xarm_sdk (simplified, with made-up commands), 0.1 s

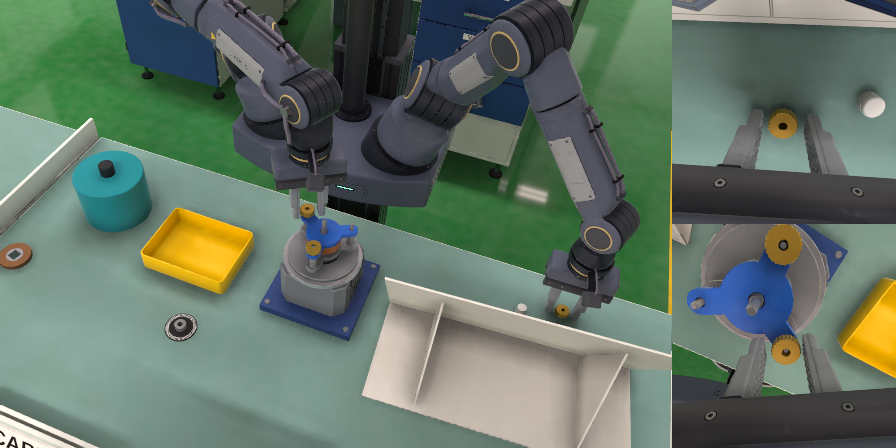R 419 75 178, 0 0 -100, 55 -84 0, 31. L 326 533 16, 1 0 -100, 1 -100 0, 36. Base. Camera 1066 334 916, -64 -21 -74, -36 93 4
right.set_servo_cartesian([419.3, 75.0, 177.7, -179.9, 0.1, 33.3])
right.set_gripper_position(242)
left.set_servo_cartesian([325.8, 533.5, 15.7, -180.0, -0.3, 0.5])
left.set_gripper_position(275)
base.move(0.0, 0.0, 0.0)

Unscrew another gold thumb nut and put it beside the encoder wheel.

right.set_servo_cartesian([419.6, 74.8, 178.0, -180.0, 0.2, 4.8])
left.set_servo_cartesian([325.6, 533.5, 15.8, -180.0, -0.3, 0.5])
